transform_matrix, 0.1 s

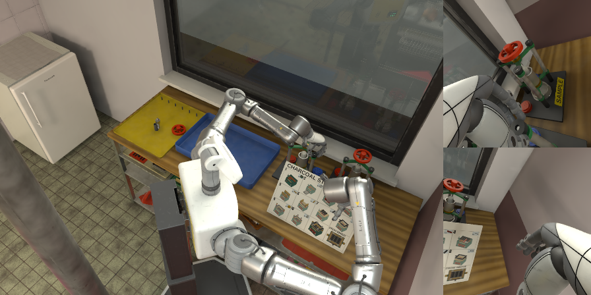R 532 -176 1255, 0 0 -100, 100 0 0, 104, tips 9 -10 133, 25 112 135, 6 113 135, -11 113 131. L 655 285 1037, -1 1 -100, -99 11 1, 21, tips 16 -33 134, 25 -69 135, 6 -70 135, -11 -43 68. Base. Camera -106 -751 2407, 17 65 -74, 96 -27 -1
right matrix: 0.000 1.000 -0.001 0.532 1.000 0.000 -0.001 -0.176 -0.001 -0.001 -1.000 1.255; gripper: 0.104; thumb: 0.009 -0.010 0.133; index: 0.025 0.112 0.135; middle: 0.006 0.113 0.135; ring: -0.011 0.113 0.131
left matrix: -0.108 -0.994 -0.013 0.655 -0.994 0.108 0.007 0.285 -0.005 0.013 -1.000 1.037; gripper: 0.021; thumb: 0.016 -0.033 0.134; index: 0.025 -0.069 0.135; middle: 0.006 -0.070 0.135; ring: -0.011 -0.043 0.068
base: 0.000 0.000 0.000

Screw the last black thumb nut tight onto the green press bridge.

right matrix: 0.000 1.000 -0.002 0.533 1.000 0.000 0.000 -0.177 0.000 -0.002 -1.000 1.255; middle: 0.007 0.113 0.135
left matrix: -0.522 -0.853 -0.005 0.656 -0.853 0.522 -0.001 0.286 0.003 0.004 -1.000 1.038; gripper: 0.005; thumb: 0.016 -0.043 0.131; index: 0.024 -0.064 0.133; middle: 0.006 -0.064 0.133; ring: -0.011 -0.043 0.065
